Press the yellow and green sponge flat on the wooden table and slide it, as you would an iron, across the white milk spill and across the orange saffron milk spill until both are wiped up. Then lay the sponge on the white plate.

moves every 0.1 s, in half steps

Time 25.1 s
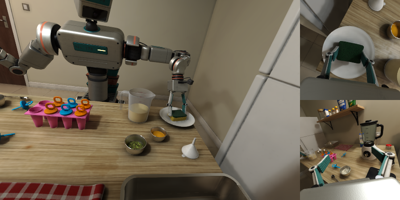C526 R292534403561507421421497438144e266598503 L554598411514591462407499464079e569537517

hold
hold
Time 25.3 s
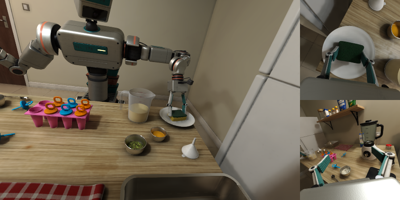C526 R292534403561507421421497438144e266598503 L554598411514591462407499464079e569537517

hold
L500502500500500500537
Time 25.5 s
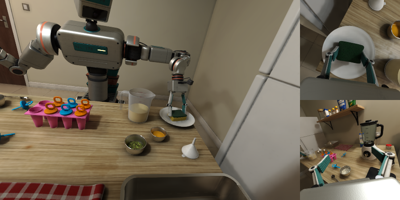C526 R292534403561507421421497438144e266598503 L554598411514591462407499464079e569537517

hold
hold
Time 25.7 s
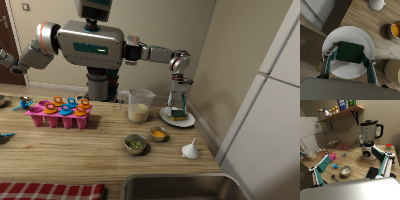C526 R292535403561507421421497438144e266598503 L554598411514591462407499464092e569537517

hold
hold
